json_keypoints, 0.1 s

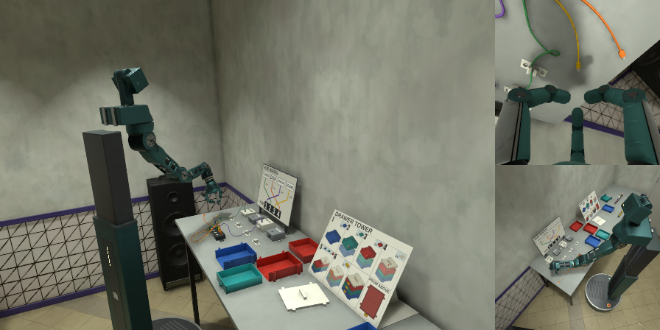R 603 93 92, 28 3 -96, 35 93 13, 24, tips 0 -21 136, 17 10 136, -18 10 137. Base. Camera -775 -1511 825, 71 67 -23, 68 -73 -6
{"arm": {"points": [569.9, 89.4, 207.7, 595.3, 72.9, 89.5, 610.7, 114.0, 95.4], "thumb": [0.0, -20.7, 136.2], "index": [17.4, 10.1, 136.4], "middle": [-17.7, 10.2, 136.5]}, "base": [0.0, 0.0, 0.000]}

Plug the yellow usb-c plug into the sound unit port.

{"arm": {"points": [570.0, 89.5, 187.7, 595.3, 72.8, 69.4, 610.8, 114.2, 75.3], "thumb": [0.0, -20.8, 136.3], "index": [17.6, 10.4, 136.6], "middle": [-18.1, 10.1, 136.7]}, "base": [-0.1, 0.0, 0.000]}
